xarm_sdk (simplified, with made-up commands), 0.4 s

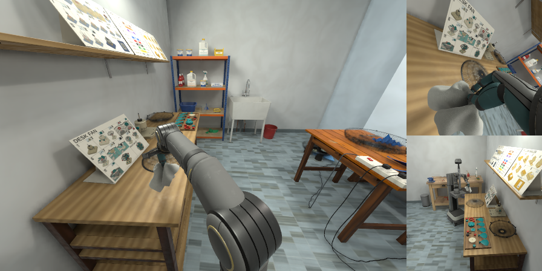R 510 27 198, 0 0 -100, 100 -1 0, 0, tips 15 40 101, 17 51 106, 2 46 104. Base. Head -30 27. Camera 17 112 571, 77 -45 -45, -50 -87 0
arm.set_servo_cartesian([510.0, 27.4, 197.7, 179.9, 0.1, 89.6])
arm.set_gripper_position(0)
arm.move_thumb(14.9, 40.1, 101.0)
arm.move_index(17.3, 51.2, 106.1)
arm.move_middle(1.8, 45.8, 104.4)
base.move(0.0, 0.0, 0.0)
head.move(-30.1, 26.6)

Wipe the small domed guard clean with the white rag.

arm.set_servo_cartesian([510.6, 27.0, 197.4, 180.0, 0.1, 89.6])
arm.move_thumb(17.6, 65.9, 84.5)
arm.move_index(16.3, 22.3, 91.0)
arm.move_middle(4.0, 35.0, 98.4)
base.move(34.9, -116.9, 10.2)
